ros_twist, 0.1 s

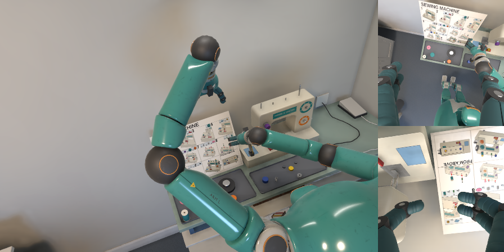R 608 26 200, 71 1 -70, 5 100 6, 52, tips 0 -35 132, 12 34 133, -12 34 134. L 423 229 601, 27 6 -96, 14 -99 -3, 126, tips 0 75 145, 12 -74 147, -12 -74 147. Base. Camera -246 399 1136, 75 -13 -65, -30 -94 -17

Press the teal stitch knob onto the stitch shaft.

right_twist: {linear: {x: 0.000, y: 0.000, z: 0.000}, angular: {x: 0.00, y: 0.00, z: 0.00}}
right_gripper: {position: 0.052}
right_thumb: {thumb_x: 0.000, thumb_y: 0.000, thumb_z: 0.000}
right_index: {index_x: 0.000, index_y: 0.000, index_z: 0.000}
right_middle: {middle_x: 0.000, middle_y: 0.000, middle_z: 0.000}
left_twist: {linear: {x: 0.000, y: 0.000, z: 0.000}, angular: {x: 0.00, y: 0.00, z: 0.00}}
left_gripper: {position: 0.126}
left_thumb: {thumb_x: 0.000, thumb_y: 0.000, thumb_z: 0.000}
left_index: {index_x: 0.000, index_y: 0.000, index_z: 0.000}
left_middle: {middle_x: 0.000, middle_y: 0.000, middle_z: 0.000}
cmd_vel: {linear: {x: 0.039, y: 0.070}, angular: {z: -0.01}}
